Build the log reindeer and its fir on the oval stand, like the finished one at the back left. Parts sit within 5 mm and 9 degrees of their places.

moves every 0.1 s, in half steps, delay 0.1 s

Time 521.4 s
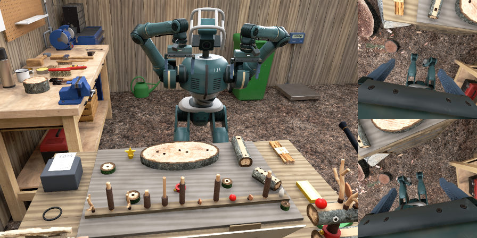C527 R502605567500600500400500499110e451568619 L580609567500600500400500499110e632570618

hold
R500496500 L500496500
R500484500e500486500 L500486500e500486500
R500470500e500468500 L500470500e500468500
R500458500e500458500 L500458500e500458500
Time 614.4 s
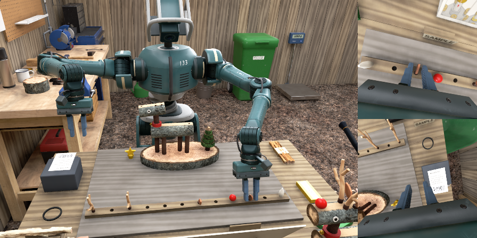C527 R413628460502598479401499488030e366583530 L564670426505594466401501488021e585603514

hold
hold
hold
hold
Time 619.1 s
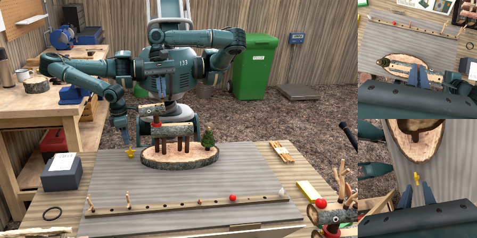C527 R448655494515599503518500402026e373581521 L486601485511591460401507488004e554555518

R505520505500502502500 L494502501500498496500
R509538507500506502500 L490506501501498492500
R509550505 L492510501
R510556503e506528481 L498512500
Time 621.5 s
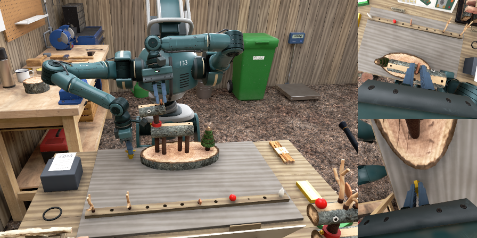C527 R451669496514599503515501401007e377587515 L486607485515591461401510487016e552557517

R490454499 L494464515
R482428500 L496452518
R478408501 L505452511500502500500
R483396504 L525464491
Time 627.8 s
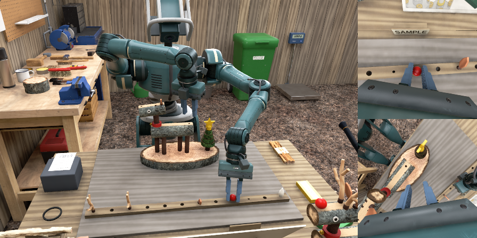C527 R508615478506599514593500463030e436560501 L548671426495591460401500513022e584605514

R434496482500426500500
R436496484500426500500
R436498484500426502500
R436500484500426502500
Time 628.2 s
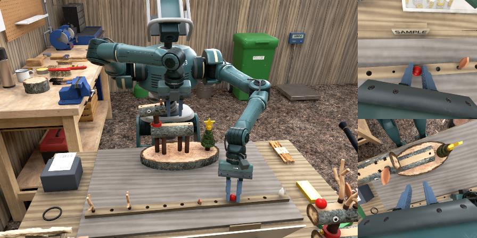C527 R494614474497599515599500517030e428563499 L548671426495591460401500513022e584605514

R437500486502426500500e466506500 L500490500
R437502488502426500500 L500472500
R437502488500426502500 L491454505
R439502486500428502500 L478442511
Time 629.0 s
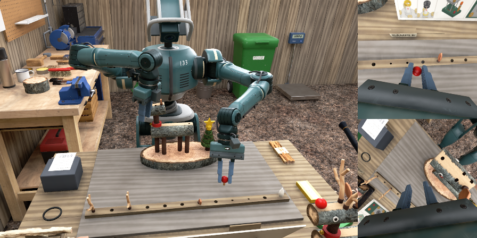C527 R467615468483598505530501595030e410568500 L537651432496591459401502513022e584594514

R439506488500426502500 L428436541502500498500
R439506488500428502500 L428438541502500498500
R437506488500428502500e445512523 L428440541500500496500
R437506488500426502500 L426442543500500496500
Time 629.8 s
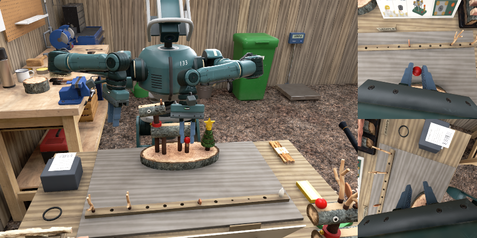C527 R440619463487598486429500570030e384577511 L505625450500592460401506513022e569576511

R429514491500426502500 L425448551502500496500
R427516491498426502500e441528553 L425450551
R425520491498428500500 L425452553500500498500
R423524490500430500500 L425452555500500498500
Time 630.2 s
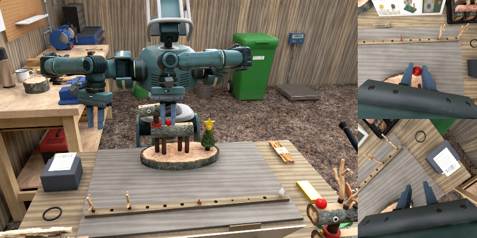C527 R424622461496598480403501523030e372584521 L489613462502592461401508513022e557569511

R431528491500440502500 L426456557500500496500
R453528492498456502500 L428460562
R474522495498474502500 L431468566500500498500
R490510497500488500500 L439478571
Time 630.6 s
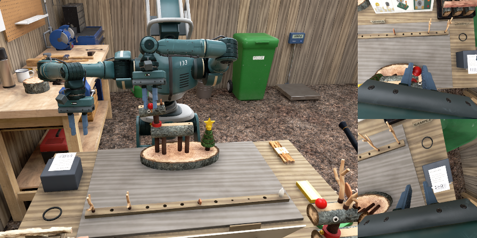C527 R413628460503598479401500489030e366589528 L473605475504592461401510513022e543562514

L454492565500500498500
L472504549
L486508532
hold
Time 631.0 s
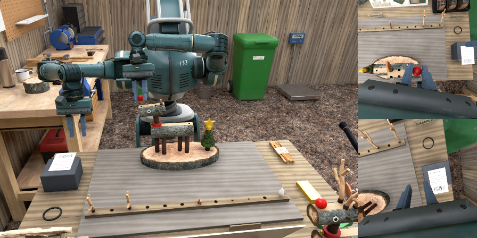C527 R413628460503598480401501488030e366589529 L466604486505592461401511513022e537560516

hold
hold
L498506502
L498512504
L498514502
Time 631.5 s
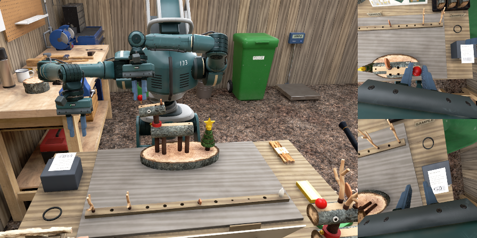C527 R413628460503598480401500488030e366589529 L465605487505592461401511513022e537560516

L500512500
L502512500
L502512500
hold
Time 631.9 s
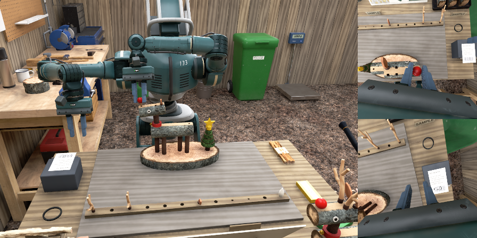C527 R413628460503598480401500488030e366589529 L465608487505592461401511513022e537561515

hold
L500500500
hold
L500502500
L500508500
L502516500500500502513
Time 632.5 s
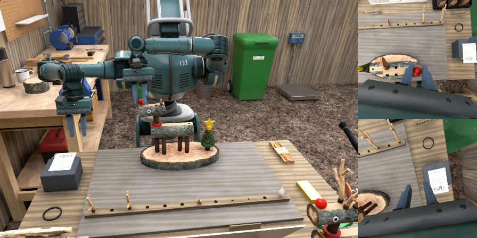C527 R413628460503598480401500488030e366589529 L465609487505592461401511513022e537561515

L502512500
hold
L500500500
L500498502
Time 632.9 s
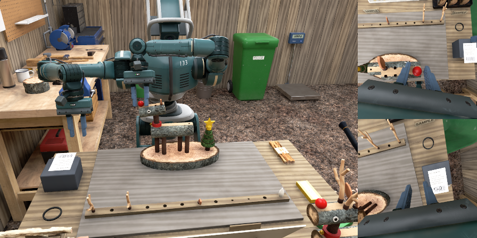C527 R413628460503598480401500488030e366589529 L466611487504592461401510513035e538562514

L499482508
L498462514
L500450514
L507450509
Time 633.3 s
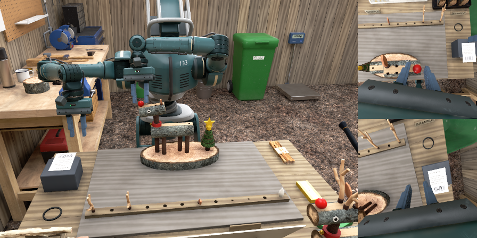C527 R413628460503598480401501488030e366589529 L465605489504592461401510513035e538559516

L524456489500498500500
L542466469500496500500
L559486449502494502500
L569506434502494502488e557510493
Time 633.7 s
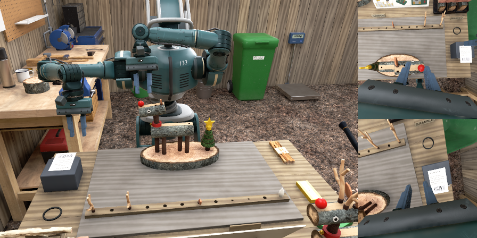C527 R413628460503598480401501488030e366589529 L472597485505592461401510511035e545558516

L569522428502494502500
L567530430500494502500
L565538430500492504500
L563544431501492504500
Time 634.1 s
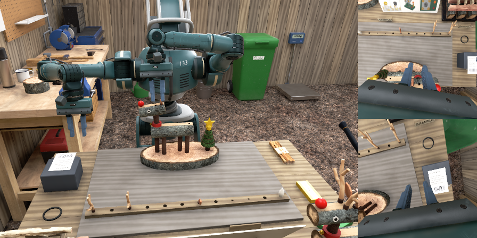C527 R413628460503598480401501488030e366589529 L487602470505592462401508507023e556563514

L561548431502492502500
L559552433500492502500
L555556434500492504500
L553560434501492504500
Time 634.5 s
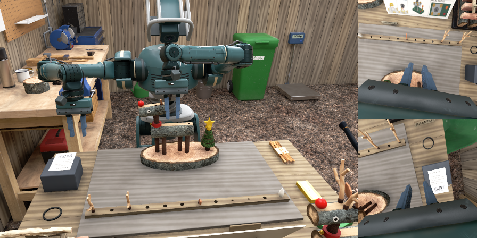C527 R413628460503598480401501488030e366589529 L500613455505593463400505500023e564571512

L548564437502492502500
L546568439500492502500
L544570439500492504500
L540574440500494504500
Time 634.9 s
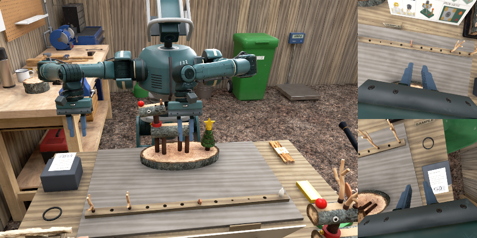C527 R413628460503598480401501488030e366589529 L511627442505593465400503495023e566581509

L535578444500494504500
L529582449500494502500
L522582454500494502500
L515580460500496502500
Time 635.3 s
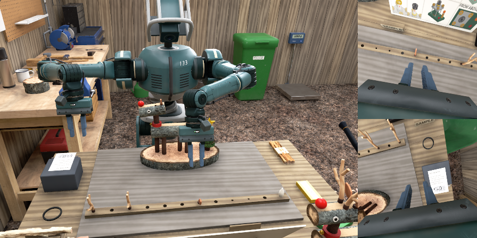C527 R413628460503598480401500488030e366589529 L518645430504594465401501490023e564591506

L510564469500496502500
L504544480
L501520490
L500506498
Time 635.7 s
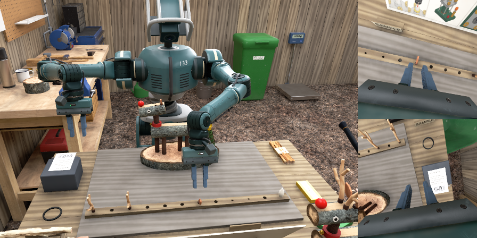C527 R413628459503598480401500488030e366589529 L520656425504594466401500488023e561597505

hold
hold
L501516494
L501534490500500498500
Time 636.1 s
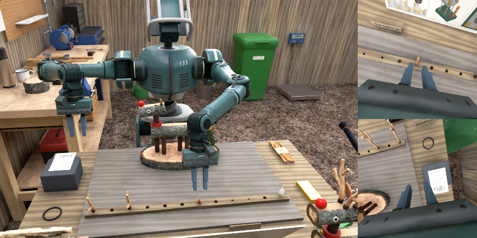C527 R413628460503598480401500488030e366589528 L520657424504594465401500488023e560598505

L500546486
L502546482
L502538486
L501526490
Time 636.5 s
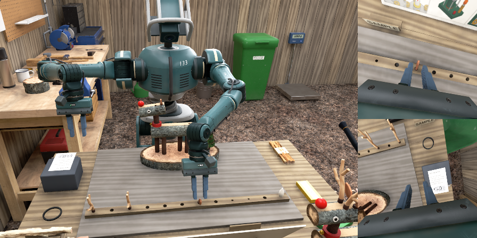C527 R413628460503598480401500488030e366589529 L520667421505594466401500488023e555604504

L501514494
hold
hold
L500500502500500500477
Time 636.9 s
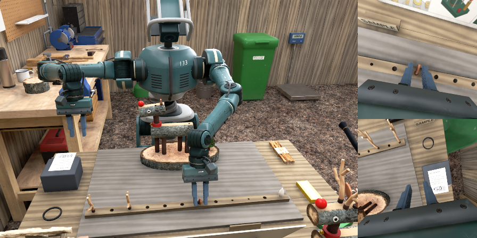C527 R413628460503598480401500488030e366589529 L521670420505594465401500488023e554605504

hold
hold
hold
hold
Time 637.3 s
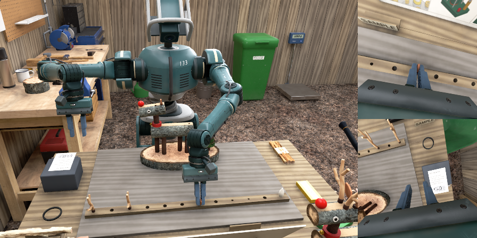C527 R413628460503598480401501488030e366589529 L520670421505594465401500488004e554605504

hold
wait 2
R506498485 L500480500
R514498468498500500500 L500460502500496500500
R525508443494500501500 L498442514500480500500
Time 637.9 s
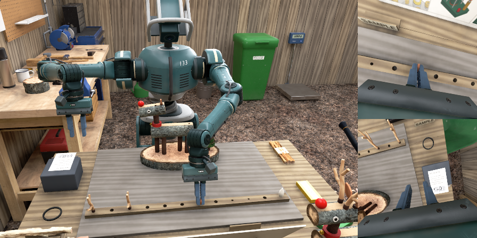C527 R414628457503598480401501488030e368589526 L520667421505594465401500487004e555603504

R534522424492500501500 L496434532500462500500
R537532410492500499500e548494439 L494428548500444502500
R538536406490500499497e552494442 L493430560500434502500
R540538406488500499500 L490434563498430502500
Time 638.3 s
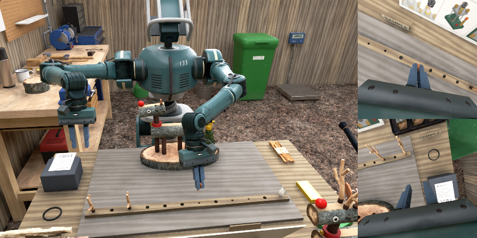C527 R421633441503597475401500488030e377587514 L519652428515594468410499457004e558592505

R540540408490500499500 L488438561498430502500
R537542410490500499500 L488444561500428502500
R533542417490500499500 L489448559500428500500
R524536436 L486450561498428500500
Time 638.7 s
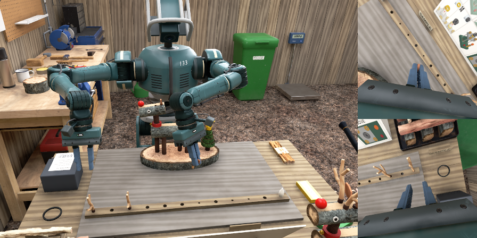C527 R429641421504595468401500488027e390591502 L517639441529593478444497417004e555584506

R515526458496500500500 L487450559498430500500
R509514479 L487452559498430500500e477466507
R503504492 L485454559498428500500e472456511
L483456558498428498500e470448516
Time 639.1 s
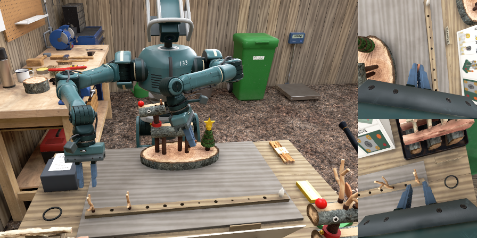C527 R432646414504594466401500488027e396593499 L514628454537593493493496400004e550577507

L481456558498428498500e467442520
L481456558498428498500e471442525
L478456560498430500500e474444527
L474456559500430500500e483456524
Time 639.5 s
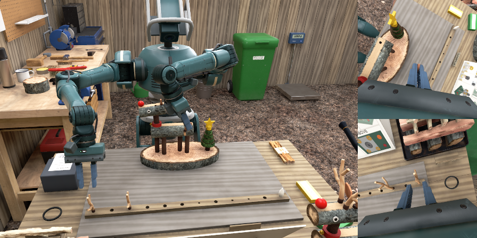C527 R432646414504594466401500488027e396593499 L510620465538592510539494408004e545567511

L472456561500428498500
L470456563500428498500
L466456564500428498500
L461456568500428498500
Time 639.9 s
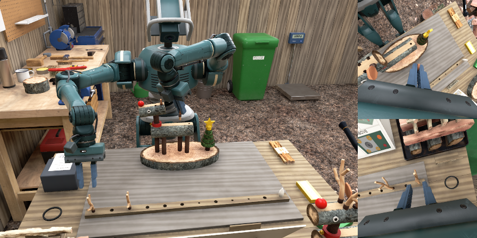C527 R432646414504594466401500488027e395593499 L504609480527592528583492445004e543558516

L453456569502430496500
L442462563502434498500e495466526
L433474556502438498500
L441490537502454498500
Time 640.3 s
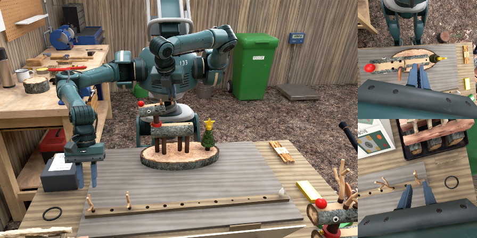C527 R432646414504594466401500488027e395593499 L492601493511591539599491492004e543551521

L454504516500470498500
L475508503500484500500
L492504501
L500500500
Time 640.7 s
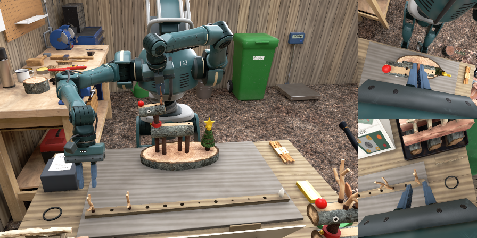C527 R432646414504594466401500488027e395593499 L484601497504591541599490512004e540551522

hold
R500502500498500500500
R500516496 L498504502502500498500
R503532492498500502500 L496508503504500499500
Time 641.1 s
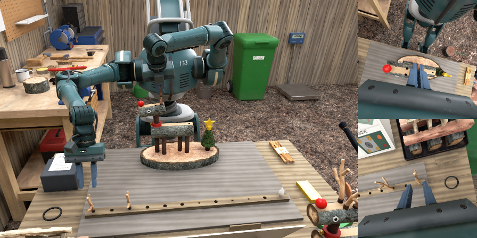C527 R433646413504594465401500487027e395593499 L484601497504591541599490512004e540551522

R504542486 L496512501
R504546482496500500500 L500512500
R502548482 L502512500
R502546482 L502512500
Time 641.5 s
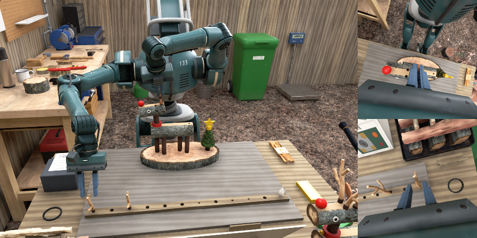C527 R433656410504593463401499488027e398598497 L484603497505590543599489512004e540552521

R502536486
R501524490 L500504498
R500512496
L500500500
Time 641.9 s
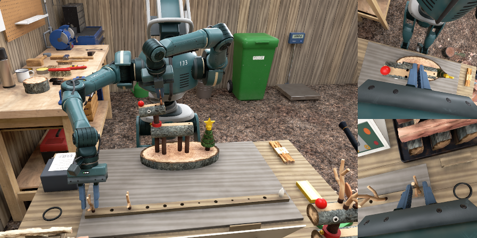C527 R434662408504593463401499487027e401601496 L484604497505590543599489512004e540552520

hold
R500498500500500500473
hold
hold
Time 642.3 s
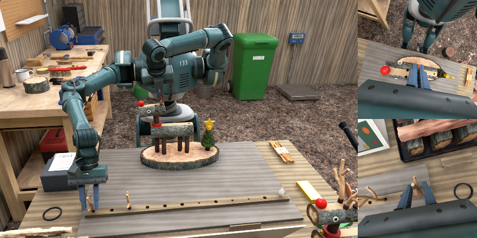C527 R434663408504593463401500487018e401601496 L484605497505590543599489512004e540552520

hold
hold
hold
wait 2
L500510500
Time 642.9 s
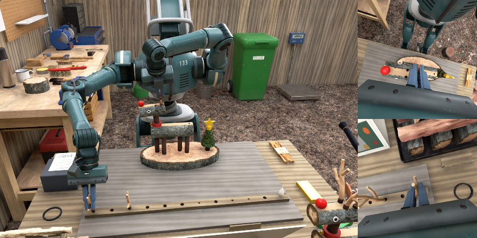C527 R434663408504593463401500487007e401601496 L484604497505590543599489512004e540552520

L502518500500500500512
L502514500
hold
hold
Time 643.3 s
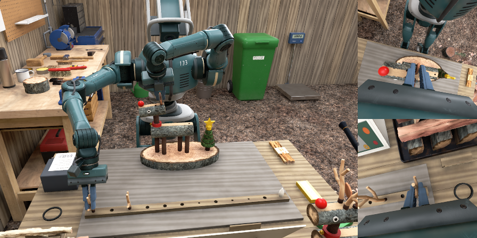C527 R434663408504593463401499487007e401601496 L484607497505590543599489512016e541553520

R500498500 L500496498
R500482500 L499482492
R502460502 L498464484
R510442517 L502456480500504500500
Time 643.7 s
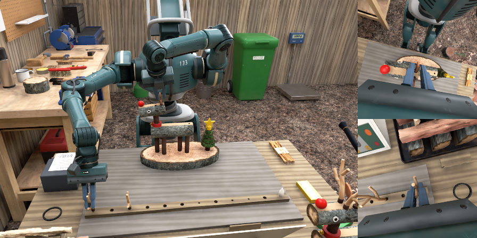C527 R434659408504593463401499487007e400599496 L484603496505590543599489512016e539553520

R520434533500500498500 L511456477500512500500
R530430552 L536472470500522500500
R538428565500500498500 L559492461500534500519
R543428572500500496500 L580512456500544502500e523508491
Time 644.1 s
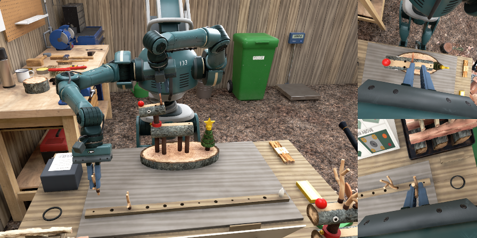C527 R440644418505593463401501487007e394592500 L491597489511590542599489496020e538555519

R545430574 L591526453500552502500e529504494
R545434574500500496500e481462520 L593534453500558502500e535508492
R547436576500498496500 L591540453502562502500e541512491
R547438578500500496500 L590544455502566502500
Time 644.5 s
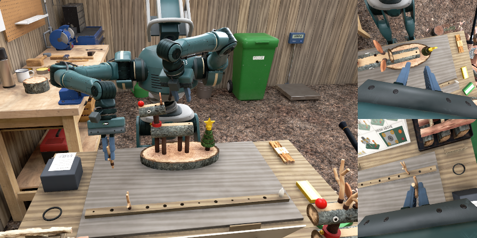C527 R449629434508592462401503487007e389584505 L511604479525590534590492456035e546557517

R549436579500500496500 L588546455500570502500
R549438579500500496500 L584546456500570502500
R550438581500500496500 L582546456502570502500
R550442581500500496500 L580546456502570500500
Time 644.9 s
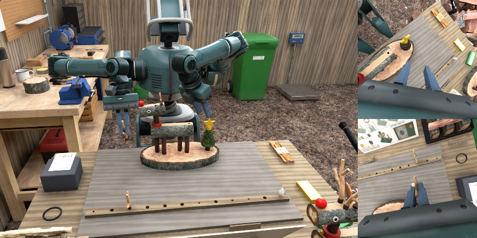C527 R460616452511592462401506488007e388577507 L529614470538591519557494418035e558560516

R549442579500500496500 L578546455502572500500
R548442581500498496500 L576548457502572500500e561510512
R550442581500498496500 L576548459502570502500
R548446581500500496500 L574548459502570500500
